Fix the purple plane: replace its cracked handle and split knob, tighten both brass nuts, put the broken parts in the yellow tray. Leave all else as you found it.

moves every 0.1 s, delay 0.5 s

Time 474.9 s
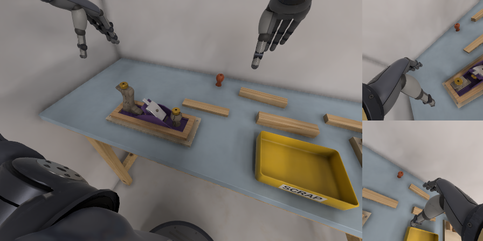C548 R550540342500600500546500589096t515488623i521606624m504606625r487607622l472604602e596516268 L442542362500600500454500411096t515512623i521394624m504394625r487393622l472396602e381541298 E527547

hold
E491497
E467491
E434482
E401473
E376467
E365464
E369465
E387469
E418478
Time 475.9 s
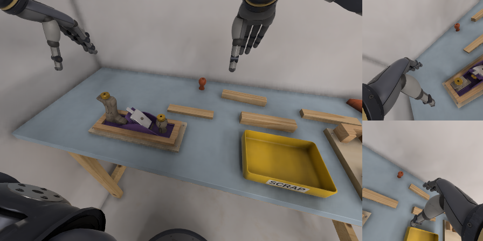C545 R531541348500600500530500595096t515488623i521606624m504606625r487607622l472604602e589517283 L421543349500600500469500405096t515512623i521394624m504394625r487393622l472396602e371542277 E518545

hold
hold
hold
hold
hold
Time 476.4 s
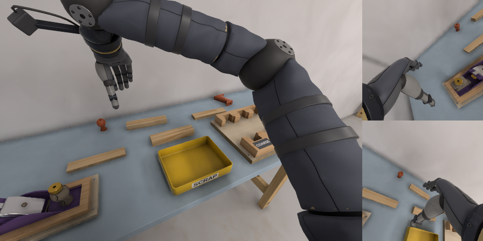C535 R450545339500600500465500594096t515488623i521606624m504606625r487607622l472604602e536521324 L363547272500600500535500406096t515512623i521394624m504394625r487393622l472396602e370546185 E479535

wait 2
R500499500 L500499500
R500497500e500497500 L500497500e500497500
R500493500e500493500 L500493500e500493500
R501489500e500488500 L501488500e500489500
R501485500e500485500 L501484500e500485500
R501481500e500482500 L501481500e500481500
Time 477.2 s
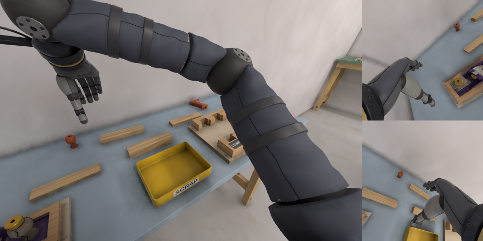C533 R438545333500600500455500589096t515488623i521606624m504606625r487607622l472604602e525521327 L359548256500600500545500411096t515512623i521394624m504394625r487393622l472396602e375546170 E473533

R500477500e499479499 L500478500e501477499
R500475499e499478499 L500476500e501475499
R500477499e500478499 L500476500e501477500
R500480500e500480500 L500479500e500479500
R500481501e500480500 L500481500e500481500
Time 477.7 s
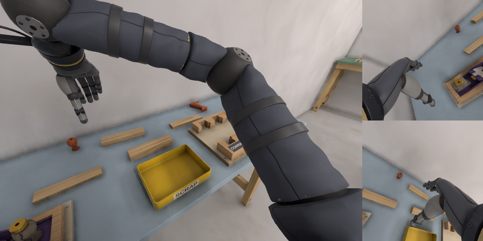C533 R438545333500600500455500589096t515488623i521606624m504606625r487607622l472604602e525521327 L359547256500600500545500411096t515512623i521394624m504394625r487393622l472396602e375546170 E473533

R500480500e500480500 L500480500e500481500
R500479500e500480500 L500479500e500479500
R501480500e500480501 L500480499e500480500
R501480500e500479501 L501480500e500480500
R500478500e500478500 L501478500e500479500
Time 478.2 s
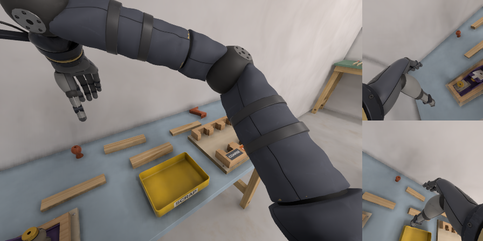C533 R438543333500600500455500589096t515488623i521606624m504606625r487607622l472604602e525520327 L359546257500600500545500411096t515512623i521394624m504394625r487393622l472396602e376544170 E473533

R500477500e500478499 L500477500e500477500
R500479500e500479500 L500479500e500479500
R500479500e500479500 L500479500e500479500
R500479500e500479500 L500479500e500480500
R501480500e500480500 L500480500e500481500
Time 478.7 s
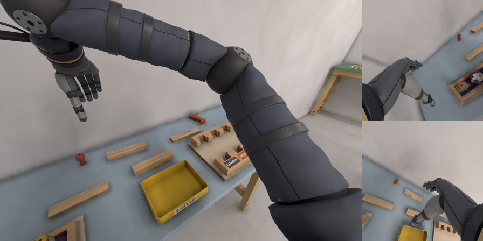C533 R438544333500600500455500589096t515488623i521606624m504606625r487607622l472604602e525521327 L359546256500600500545500411096t515512623i521394624m504394625r487393622l472396602e376545170 E473533

R501481500e500481500 L500481500e500481500
R500481500e500481500 L501481500e500481500
R500481500e500481500 L501481500e500482500
R500482500e500481500 L500481500e500482500
R500481500e500481500 L500481500e500480500
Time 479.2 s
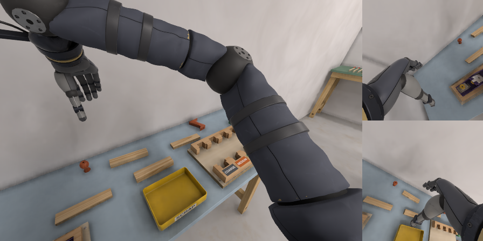C533 R438543333500600500455500589096t515488623i521606624m504606625r487607622l472604602e525520327 L359546256500600500545500411096t515512623i521394624m504394625r487393622l472396602e376544170 E473533

R500479500e500480500 L500479500e500479500
R501479500e500480500 L501479500e500480500
R501481500e500481500 L500480500e500481500
R501482500e500481500 L500482500e500482500
R500482500e500481501 L500482500e500483500
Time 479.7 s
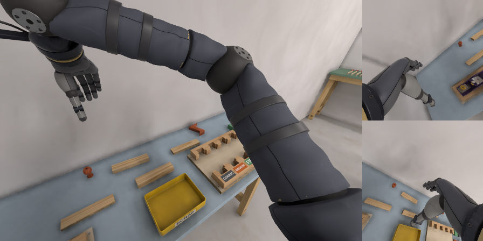C533 R438543333500600500455500589096t515488623i521606624m504606625r487607622l472604602e525520327 L359546256500600500545500411096t515512623i521394624m504394625r487393622l472396602e376544170 E473533

R500480500e500480500 L501480500e500480500
R500480500e500480500 L500480500e500480500
R500480500e500480500 L500480500e500480500
R500482500e500481501 L500481500e499483500
R500485500e501482502 L501485500e498487501
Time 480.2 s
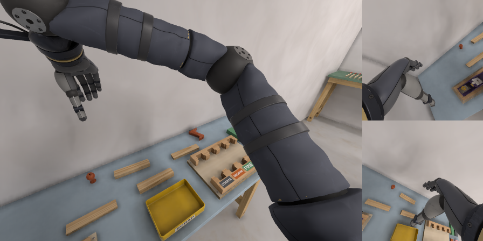C533 R438543333500600500455500589096t515488623i521606624m504606625r487607622l472604602e525520327 L359546256500600500545500411096t515512623i521394624m504394625r487393622l472396602e376544170 E473533

R501489500e501487502 L501490500e498491501
R501494500e501493501 L500494500
hold
hold
hold
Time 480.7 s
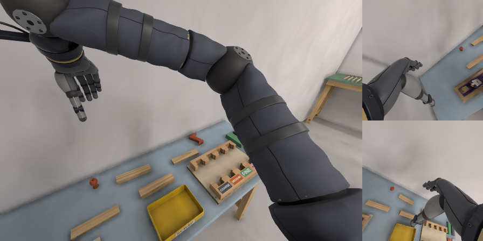C533 R438544333500600500455500589096t515488623i521606624m504606625r487607622l472604602e525521327 L359546256500600500545500411096t515512623i521394624m504394625r487393622l472396602e376545170 E473533

B500500498
B500500492
R500499500 B500500484
B500500476
L502499502 B500500469
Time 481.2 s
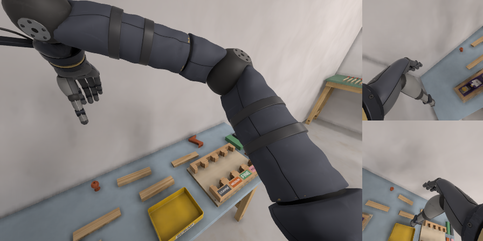C533 R438546333500600500455500589096t515488623i521606624m504606625r487607622l472604602e526521327 L359548256500600500545500411096t515512623i521394624m504394625r487393622l472396602e375547170 E473533

R502500501 B500500462
R502500501 B500500455
L501500501 B500500449
B500500444
B500500439
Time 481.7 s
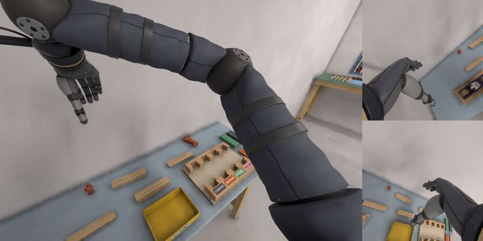C533 R438545333500600500455500589096t515488623i521606624m504606625r487607622l472604602e524521328 L359548256500600500545500411096t515512623i521394624m504394625r487393622l472396602e376547169 E473533

L501499501 B500500433
R502499501 B500500428
B500500425
B500500422
B500500420
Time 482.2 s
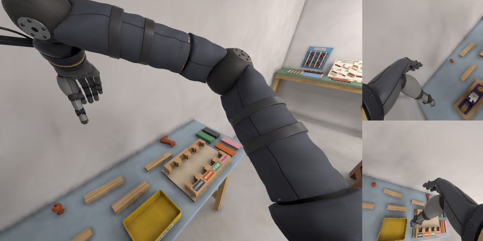C533 R438545333500600500455500589096t515488623i521606624m504606625r487607622l472604602e523521328 L359548257500600500545500411096t515512623i521394624m504394625r487393622l472396602e376546167 E473533

B500500418
B500500416
B500500415
B500500415
B500500417
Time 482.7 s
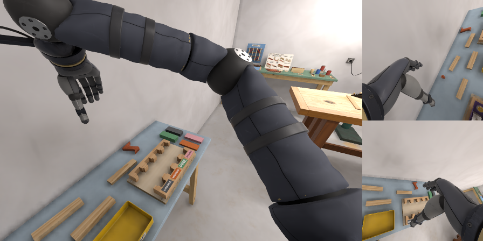C533 R439545333500600500455500589096t515488623i521606624m504606625r487607622l472604602e523521328 L359548257500600500545500411096t515512623i521394624m504394625r487393622l472396602e377546166 E473533

B500500418
B500500420
B500500423
B500500427
B500500431
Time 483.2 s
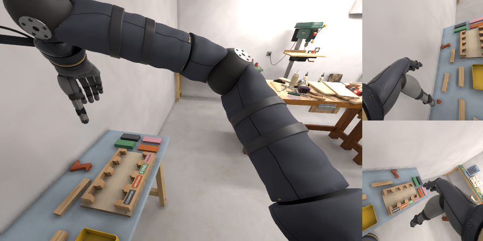C533 R439545333500600500455500589096t515488623i521606624m504606625r487607622l472604602e522521328 L359548257500600500545500411096t515512623i521394624m504394625r487393622l472396602e377546166 E473533

B500500435
R500500499 B500500440
B500500446
B500500452
B500500459
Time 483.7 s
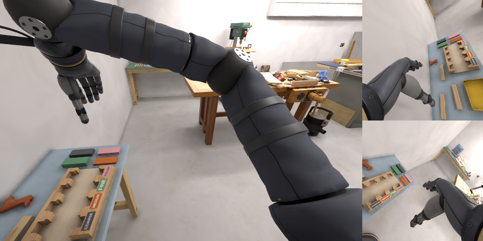C533 R439545333500600500455500589096t515488623i521606624m504606625r487607622l472604602e523521328 L359548257500600500545500411096t515512623i521394624m504394625r487393622l472396602e377546167 E473533

L500500498 B500500465
B500500472
R499500499 B500500480
B500500488
R499499498 L499500498 B500500495
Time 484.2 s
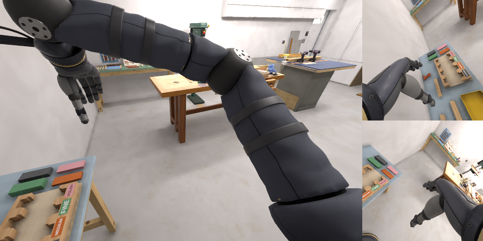C533 R439545333500600500455500589096t515488623i521606624m504606625r487607622l472604602e524521328 L359548257500600500545500411096t515512623i521394624m504394625r487393622l472396602e376546168 E473533

B504500499
B512500500
B521500500
B530500500
R498503507 B539500501
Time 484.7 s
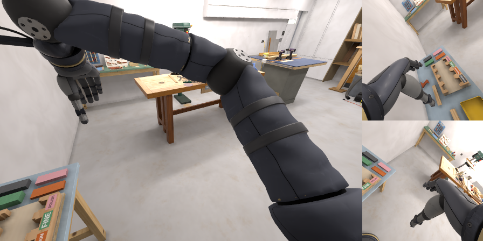C533 R438545333500600500455500589096t515488623i521606624m504606625r487607622l472604602e525521327 L359548257500600500545500411096t515512623i521394624m504394625r487393622l472396602e375546170 E473533

B546500501
B552500500
B558500500
B563500500
B566500500
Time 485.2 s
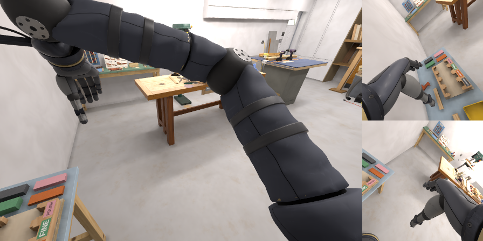C533 R438545333500600500455500589096t515488623i521606624m504606625r487607622l472604602e526521326 L359548256500600500545500411096t515512623i521394624m504394625r487393622l472396602e376547169 E473533

B567500500
B568500501
B568500501
B566500500
B562500500
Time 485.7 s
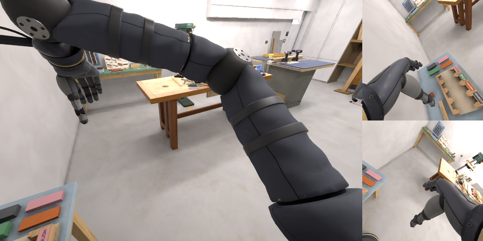C533 R438545333500600500455500589096t515488623i521606624m504606625r487607622l472604602e527521325 L359548256500600500545500411096t515512623i521394624m504394625r487393622l472396602e377547168 E473533

B558500500
B553500500
B547500500
B539500500
B531500500
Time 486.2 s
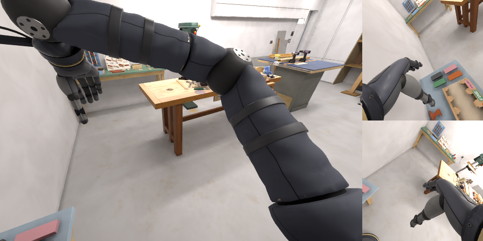C533 R438545333500600500455500589096t515488623i521606624m504606625r487607622l472604602e527521324 L359548256500600500545500411096t515512623i521394624m504394625r487393622l472396602e377547167 E473533

B522500500
B513500500
B505500501
B500500504
B499500509
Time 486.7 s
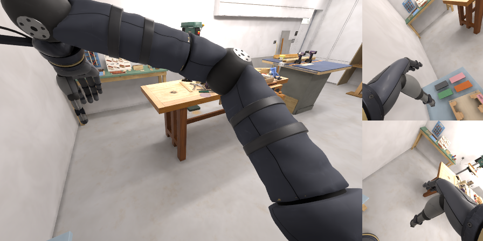C533 R438546333500600500455500589096t515488623i521606624m504606625r487607622l472604602e527521325 L359548256500600500545500411096t515512623i521394624m504394625r487393622l472396602e376547168 E473533

B500500516
B500500522
R498501501 B500500527
L499500500 B500500532
B500500538
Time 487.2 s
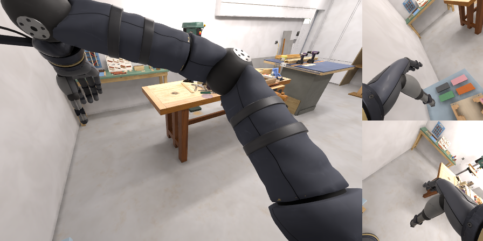C533 R438545333500600500455500589096t515488623i521606624m504606625r487607622l472604602e526521327 L359548256500600500545500411096t515512623i521394624m504394625r487393622l472396602e375547171 E473533

R500499498 B500500543
B500500548
L500500499 B500500552
B500500557
L500500499 B500500561
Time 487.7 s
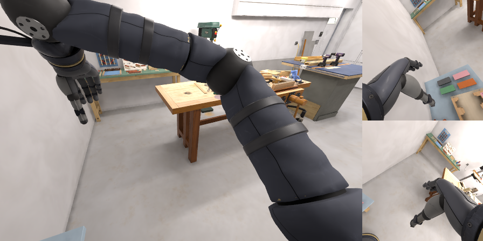C533 R438545333500600500455500589096t515488623i521606624m504606625r487607622l472604602e527521326 L359548256500600500545500411096t515512623i521394624m504394625r487393622l472396602e375547172 E473533

R500500499 B500500566
B500500569
B500500572
L500500499 B500500575
B500500578
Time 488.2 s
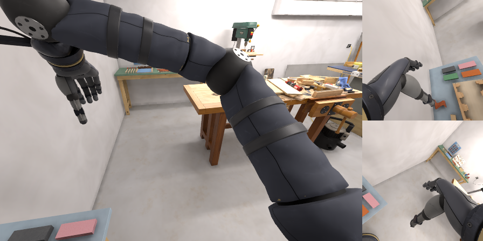C533 R438545333500600500455500589096t515488623i521606624m504606625r487607622l472604602e528521326 L359548256500600500545500411096t515512623i521394624m504394625r487393622l472396602e374547173 E473533

B500500581
R500499499 B500500582
B500500584
B500500585
B500500586
